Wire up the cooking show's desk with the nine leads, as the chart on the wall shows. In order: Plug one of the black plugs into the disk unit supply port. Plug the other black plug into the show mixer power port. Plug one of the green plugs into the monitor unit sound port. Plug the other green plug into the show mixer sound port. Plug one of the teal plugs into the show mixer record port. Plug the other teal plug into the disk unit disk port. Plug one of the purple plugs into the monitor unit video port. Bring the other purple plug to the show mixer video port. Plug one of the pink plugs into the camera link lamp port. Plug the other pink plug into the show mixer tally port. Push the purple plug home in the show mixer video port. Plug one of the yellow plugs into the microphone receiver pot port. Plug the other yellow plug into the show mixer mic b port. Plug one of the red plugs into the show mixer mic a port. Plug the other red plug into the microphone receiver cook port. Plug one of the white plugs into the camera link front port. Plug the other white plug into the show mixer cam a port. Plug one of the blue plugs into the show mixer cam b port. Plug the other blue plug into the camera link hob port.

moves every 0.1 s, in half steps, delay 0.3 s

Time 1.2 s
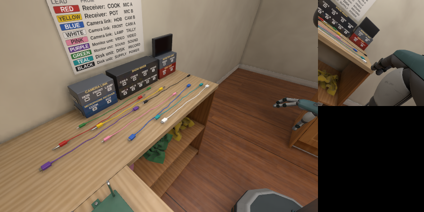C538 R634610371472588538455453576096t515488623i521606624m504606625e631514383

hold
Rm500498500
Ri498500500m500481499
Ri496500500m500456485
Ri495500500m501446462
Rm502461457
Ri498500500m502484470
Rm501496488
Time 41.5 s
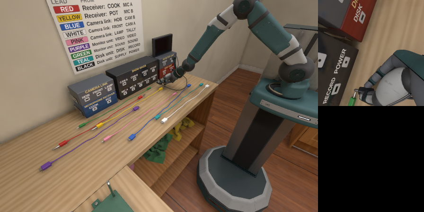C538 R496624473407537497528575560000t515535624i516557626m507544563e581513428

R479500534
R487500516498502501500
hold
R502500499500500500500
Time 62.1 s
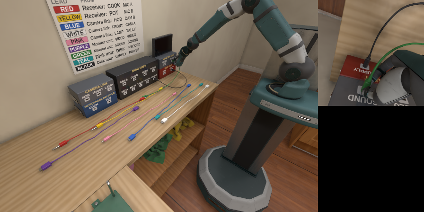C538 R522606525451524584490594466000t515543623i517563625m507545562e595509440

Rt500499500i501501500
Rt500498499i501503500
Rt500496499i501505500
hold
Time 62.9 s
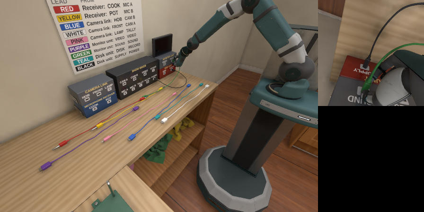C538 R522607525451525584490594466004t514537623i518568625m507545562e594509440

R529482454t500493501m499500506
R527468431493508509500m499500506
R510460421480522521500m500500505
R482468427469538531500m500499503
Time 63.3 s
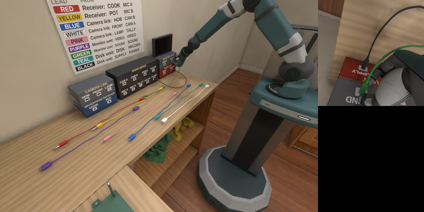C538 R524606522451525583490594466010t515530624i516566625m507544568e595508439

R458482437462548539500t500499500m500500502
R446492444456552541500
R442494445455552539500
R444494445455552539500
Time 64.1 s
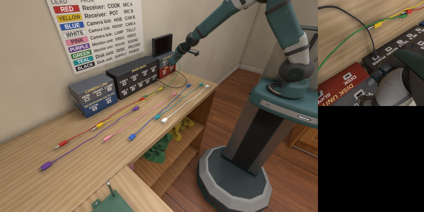C538 R514598495485553584427552455013t515527624i516566625m506544574e597499426

R450496449451552534500
R451496453449552535500
R451496453449552535500
R454496454449552533500
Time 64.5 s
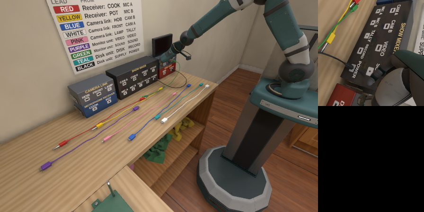C538 R503598484497577564404516477013t515527624i516566625m506544574e593500423

R454496454449552533500
R454498454448552531500
R456500455448550531500
R456500455446550532500
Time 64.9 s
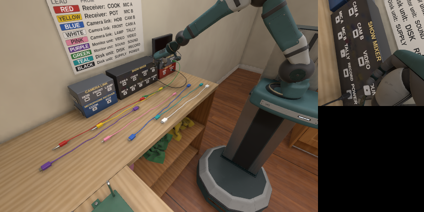C538 R493598474495595531402489515013t515527624i516566625m506544574e590501422

R458502454446550532500
R458518454445548530500
R461540455446546528500
R466574464455538522500
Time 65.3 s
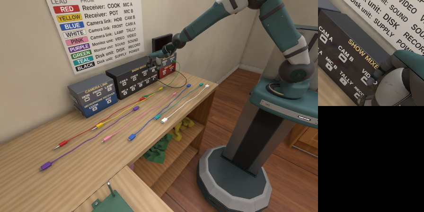C538 R483598463477597497419483556013t515527624i516566625m506544574e587503420

R476604473468528517500
R485602482479518513500
R491578488486512508500
R496542495
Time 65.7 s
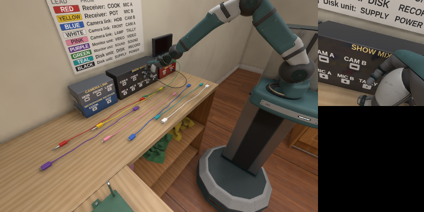C538 R475609454456586474443495582013t515527624i516566625m506544574e581509419

R499516498498502501500
hold
hold
hold
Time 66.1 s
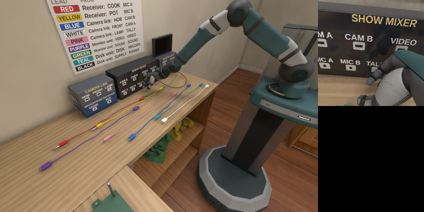C538 R472623451450581470449500586013t515527624i516566625m506544574e573519421

hold
hold
R501498502
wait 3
R499504486501496497500
R495510472502492495500
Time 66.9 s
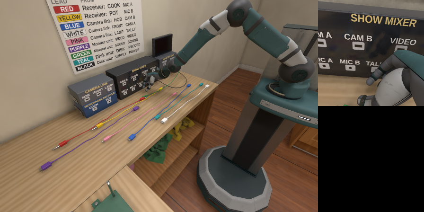C538 R473623452450581470449500586013t515527624i516566625m506544574e573519421

R494522464504488494500
R494530464506486493500
R496532474
R500528489
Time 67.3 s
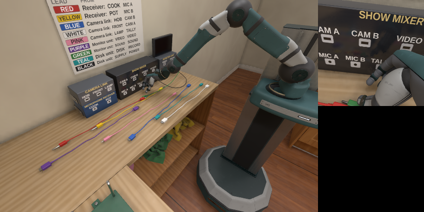C538 R472625448453583469446500584013t515527624i516566625m506544574e572519420

R501518497
R500504500500500500500
Rt500504500i500496500
hold
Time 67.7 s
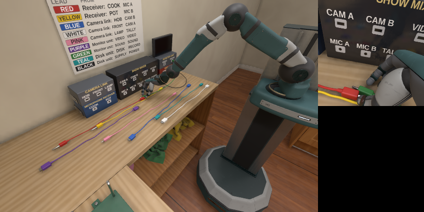C538 R472631443457585469441500581013t515527624i516566625m506544574e569522419

Ri500495500
Rt500504500i500495500
Rt500504500i500495500
Rt500502499i500498499
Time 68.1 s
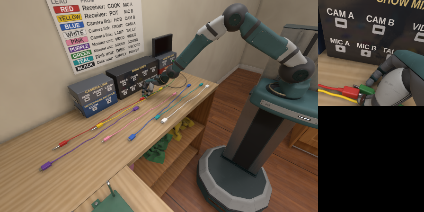C538 R472631443457585469441500581009t515529624i516563625m506544574e569523419

Rt500504499i501496499m500500499
Rt500505499m500500498
Rm500500497
hold
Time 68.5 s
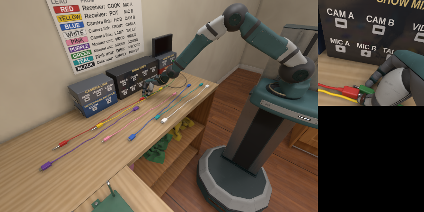C538 R472631443457585469441500581008t515529624i515561625m506544574e569523419

hold
Rm500500499
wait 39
R501504502496506506500
R503506503492512514500
R508506503489516521500
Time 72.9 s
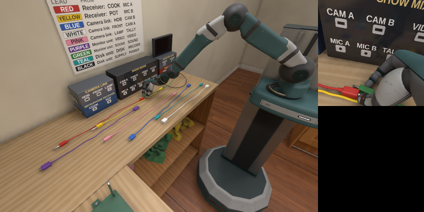C538 R472631443457585469441500581007t516529625i516560626m506544571e569523419

R509508505484520526500
R509508505483520528500
R508508503484518530500
R505506502489514526500
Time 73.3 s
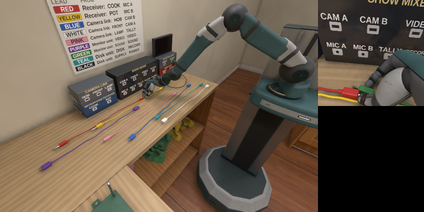C538 R472631443447579468447499585007t515530624i516560626m506544570e569523419

R503504503490508519500
R503504501495506510500
hold
R501502502
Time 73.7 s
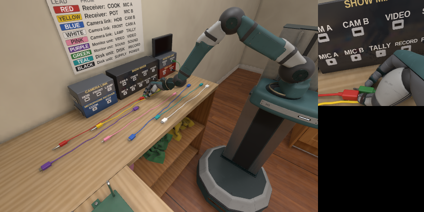C538 R473631444429563468458500591007t516530624i516560626m506544570e568526420

hold
R499502503500500500500
Rt500502499i500498499
Rt499499500i499502500m500500502
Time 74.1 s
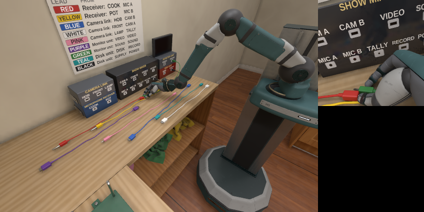C538 R473631444426559468460500592006t516530624i516560626m506544570e567527420

Rt499497500i499506500
Ri499506500m500500502
Rt499497500m500500502
Rt499497500
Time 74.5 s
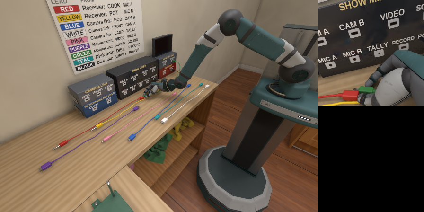C538 R473632444426559468460500592007t516530624i516561626m506544571e567527420

hold
R502500499t498497501
R502484499t498497501
R500466500
R498454501
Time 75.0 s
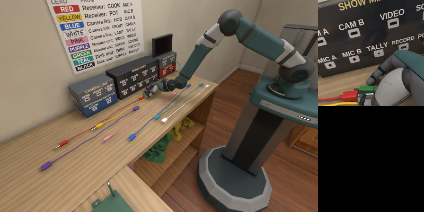C538 R473632444426559468460500592012t516528624i515567626m506544574e567527421

R500454500t500501500
R500468500
hold
Rt501501500
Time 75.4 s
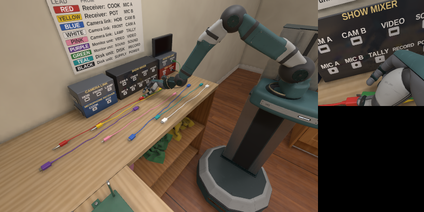C538 R473626444426559468460500592014t514526625i515567626m506544574e569523420

hold
R501500502
R512504530503502492500
R522508562506504483500
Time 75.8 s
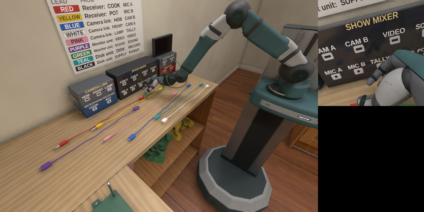C538 R473622444426559468460500592013t515527625i515567626m506544574e571520419

R518506555507504484500
R508504525
R502502506501500497500
hold
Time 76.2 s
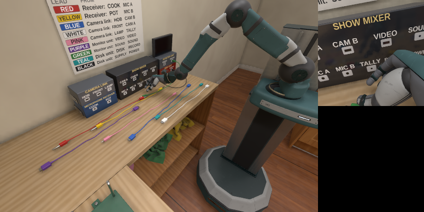C538 R476623453430565471462500593013t515527625i515567626m506544574e572519422

hold
R502502495502496495500
R504506488506492487500
R506516483510488481500
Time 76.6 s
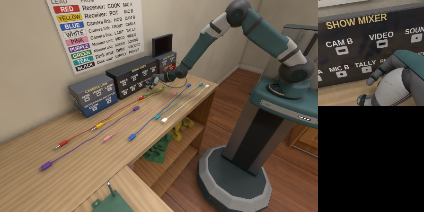C538 R476623454431567472462500592013t515527625i515567626m506544574e573519423

R506528483509486479500
R504530488507490484500
R502526493
R496516495
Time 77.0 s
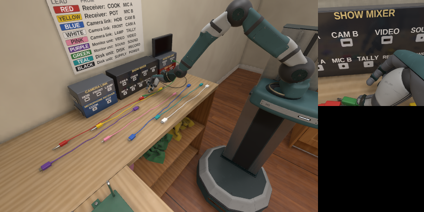C538 R478626451440575471456500590013t515527625i515567626m506544574e573519422

R491506495500498500500
R486502492
R483500490500498500500
R480500488500498500500
